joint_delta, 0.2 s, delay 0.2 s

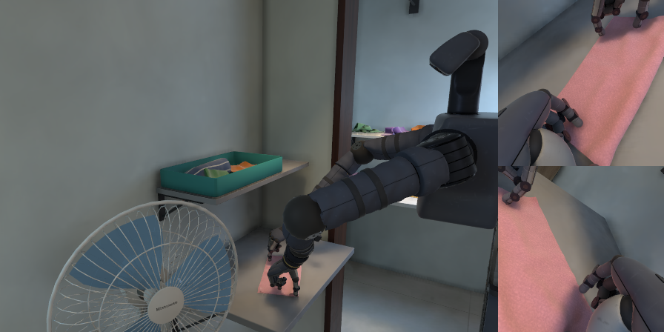R joints 77 17 -133 62 39 7 50, 614 -53 781, 16 10 -98, 51 85 17, 35, tips 15 12 124, 15 80 126, 6 44 74, -10 40 66, -21 39 59. L joints 66 41 -113 98 25 -37 88, 485 127 778, -12 -15 -98, -97 22 9, 33, tips 15 -14 124, 15 -80 125, 7 -44 74, -10 -40 66, -21 -40 59. Torso joints 765. Base. Camera 24 1109 1419, 51 -83 -21, -85 -52 0

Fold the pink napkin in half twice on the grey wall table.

R498473482464505518519499t500501500i500500500m500500500r500500500l499500500 L478508511537470467518500t500499500i500501500m500500500r500500500l500500500 B500500500
